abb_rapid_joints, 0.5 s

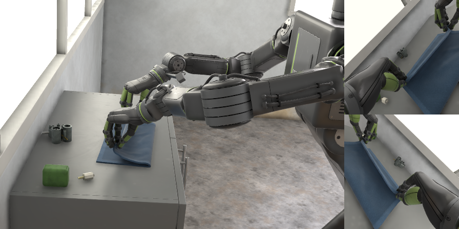R joints 17 54 -21 101 59 -44 -4, 528 -310 51, 23 10 -97, 89 38 26, 0, tips 18 39 125, 22 55 127, 6 52 125, -13 47 121, -27 49 109. L joints 80 17 -105 90 27 -44 75, 558 -59 60, 23 -12 -97, -83 49 -26, 0, tips 13 -36 125, 22 -50 126, 5 -51 127, -13 -47 121, -27 -49 109. Torso joints 417. Camera 525 1118 594, -9 -93 -35, -99 6 9
T_ROB_R: MoveAbsJ [16.8,53.7,-20.5,100.5,59.0,-44.0,-3.8], vmax, fine, tool0;
T_ROB_R: g_MoveTo 0.0;
T_ROB_R: Set_thumb [18.2,39.5,125.0];
T_ROB_R: Set_index [21.8,55.2,127.0];
T_ROB_R: Set_middle [6.2,52.5,125.3];
T_ROB_R: Set_ring [-12.6,47.0,121.2];
T_ROB_R: Set_little [-27.3,49.1,109.4];
T_ROB_L: MoveAbsJ [79.6,17.2,-104.7,89.6,26.5,-44.5,75.0], vmax, fine, tool0;
T_ROB_L: g_MoveTo 0.0;
T_ROB_L: Set_thumb [12.8,-36.2,125.3];
T_ROB_L: Set_index [21.8,-49.8,125.5];
T_ROB_L: Set_middle [5.0,-50.7,127.0];
T_ROB_L: Set_ring [-12.6,-47.3,121.4];
T_ROB_L: Set_little [-27.2,-48.8,109.3];
Set_torso [416.9];

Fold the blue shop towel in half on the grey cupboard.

T_ROB_R: MoveAbsJ [19.1,50.0,-22.9,93.5,60.0,-41.1,-9.1], vmax, fine, tool0;
T_ROB_R: Set_thumb [19.8,77.4,104.7];
T_ROB_R: Set_index [19.2,30.0,115.5];
T_ROB_R: Set_middle [4.9,42.1,119.8];
T_ROB_R: Set_ring [-12.5,47.4,121.2];
T_ROB_R: Set_little [-27.6,49.3,109.4];
T_ROB_L: MoveAbsJ [76.2,15.4,-104.5,82.4,23.6,-39.7,74.5], vmax, fine, tool0;
T_ROB_L: Set_thumb [20.0,-76.2,104.8];
T_ROB_L: Set_index [18.2,-27.4,115.0];
T_ROB_L: Set_middle [5.0,-36.7,119.3];
T_ROB_L: Set_ring [-12.6,-47.7,121.7];
T_ROB_L: Set_little [-27.1,-48.7,109.3];
